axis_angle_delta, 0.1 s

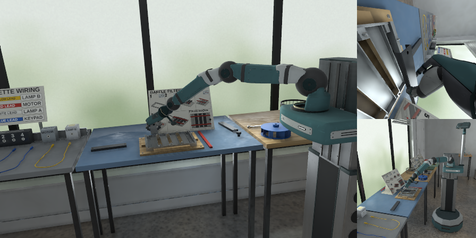R 667 -551 91, 0 -65 -76, 100 0 0, 22, tips 15 20 124, 15 70 126, 7 45 63. Base. Camera 724 967 573, -13 -95 -27, -99 15 -6

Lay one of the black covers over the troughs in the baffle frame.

position: 0.1 0.0 0.0; rotation: 0.40 0.90 -0.16 0.1; gripper: 0.7; thumb: 0.1 1.4 -0.3; index: 0.2 -1.4 -0.3; middle: 0.0 0.0 0.0
base: -4.7 -0.1 1.6
